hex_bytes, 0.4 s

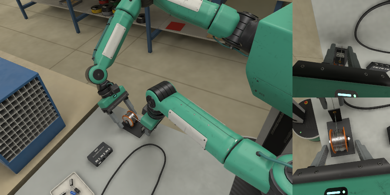R -126 673 566, 46 82 -34, -60 0 -80, 70. L -31 660 499, -20 97 16, -60 1 -80, 30. Camera 703, -5 70 71, 100 7 0

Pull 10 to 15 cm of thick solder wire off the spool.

7F97FF80980E807803BA27F87F3808800800800B97
